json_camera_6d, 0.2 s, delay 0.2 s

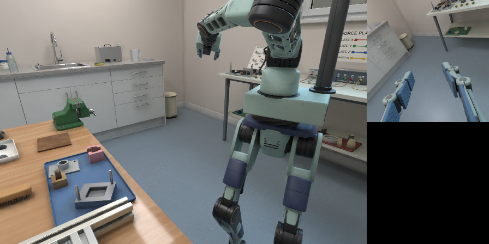R 118 -320 1070, 9 8 99, 97 20 -11, 58. Camera 447, -2 -93 -36
{"arm": {"position": [0.118, -0.320, 1.070], "rotation": [0.207, -0.977, 0.060, 0.974, 0.199, -0.108], "gripper": 0.058}}

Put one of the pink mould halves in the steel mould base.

{"arm": {"position": [0.027, -0.276, 1.043], "rotation": [0.070, -0.993, 0.100, 0.991, 0.080, 0.107], "gripper": 0.034}}
